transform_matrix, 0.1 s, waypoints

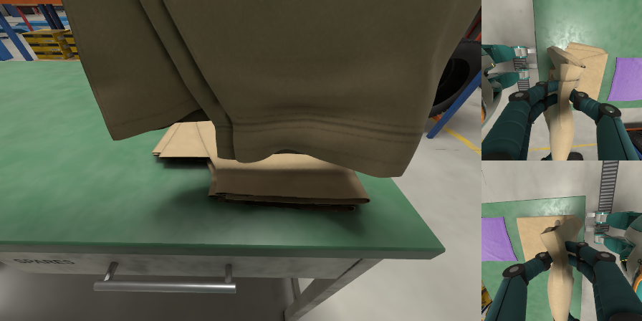R 361 -118 1112, 8 -1 -100, -100 2 -9, 7, tips 0 -14 144, 12 10 146, -12 11 146. L 369 59 1112, 9 0 -100, 100 -4 9, 7, tips 0 14 144, 12 -10 146, -12 -10 146. Base. Head 0 43. Camera 191 0 1035, 73 0 -68, 0 -100 0
right matrix: -0.019 -0.996 0.085 0.361 -1.000 0.019 -0.006 -0.118 0.005 -0.085 -0.996 1.112; gripper: 0.007; thumb: 0.000 -0.014 0.144; index: 0.012 0.010 0.146; middle: -0.012 0.011 0.146
left matrix: 0.042 0.995 0.086 0.369 0.999 -0.042 -0.001 0.059 0.002 0.086 -0.996 1.112; gripper: 0.007; thumb: 0.000 0.014 0.144; index: 0.012 -0.010 0.146; middle: -0.012 -0.010 0.146
base: 0.000 0.000 0.000
head: 0.001 0.750

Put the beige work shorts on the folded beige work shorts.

right matrix: -0.012 -0.994 0.106 0.362 -1.000 0.011 -0.008 -0.118 0.007 -0.106 -0.994 1.104; gripper: 0.000; thumb: 0.000 0.004 0.135; index: 0.012 -0.005 0.139; middle: -0.012 -0.005 0.139
left matrix: 0.033 0.994 0.109 0.370 0.999 -0.033 -0.002 0.059 0.001 0.109 -0.994 1.105; gripper: 0.000; thumb: 0.000 -0.005 0.135; index: 0.012 0.007 0.139; middle: -0.012 0.005 0.139
base: -0.001 0.000 0.000
head: 0.001 0.747
